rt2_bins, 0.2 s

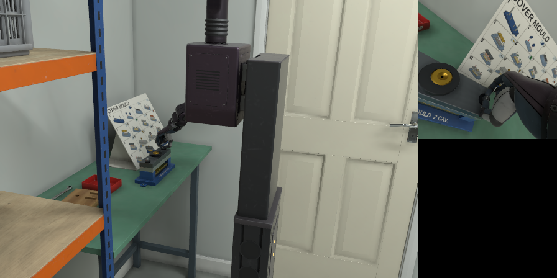R 392 -458 92, -1 0 -100, 97 -25 -1, 2, tips 14 29 90, 16 49 92, 5 38 53, -8 35 47, -18 35 43. Base. Camera -247 1107 663, 25 -92 -30, -96 -28 4

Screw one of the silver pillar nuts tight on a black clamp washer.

0 128 128 129 127 126 46 254 128 128 128 128 128 128 128 128 128 127 128 128 128 128 128 128 128 128
